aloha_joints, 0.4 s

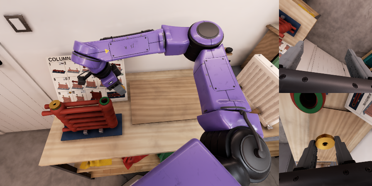R joints 112 34 76 103 50 134 -67, 462 -168 273, -4 -38 -92, 99 -11 0, 41. L joints 169 1 -19 86 33 -100 12, 469 372 460, 0 0 -100, 0 100 0, 94. Torso joints 836. Base. Head -33 52. Camera 114 -41 695, 52 -34 -78, -54 -84 0
[2.956, 0.025, -0.330, 1.508, 0.572, -1.743, 0.204, 1.00, 1.949, 0.591, 1.326, 1.805, 0.878, 2.344, -1.176, 0.43, 0.836, 0.000, 0.000, 0.000, -0.574, 0.902]

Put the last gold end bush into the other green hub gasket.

[2.957, 0.024, -0.328, 1.511, 0.573, -1.742, 0.205, 1.00, 1.968, 0.354, 1.382, 1.634, 0.933, 2.405, -1.150, 0.32, 0.836, 0.000, 0.000, 0.000, -0.572, 0.901]
